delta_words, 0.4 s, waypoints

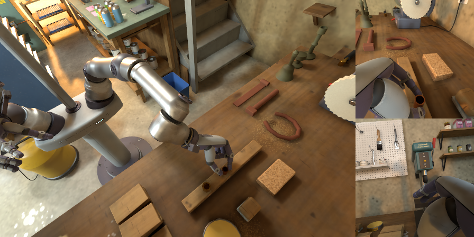R -471 392 225, 85 50 -19, 13 -54 -83, 106, tips 16 -12 136, 28 115 137, 6 116 138, -18 116 134. L 83 560 194, 29 78 -56, -81 -11 -58, 0, tips 16 -33 136, 24 -67 138, 5 -32 79, -11 -28 70. Camera 611, -10 80 59, 99 12 0

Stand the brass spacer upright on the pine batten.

R right 0 L right 0 open 12t500506500i501491500m500497512r500498514
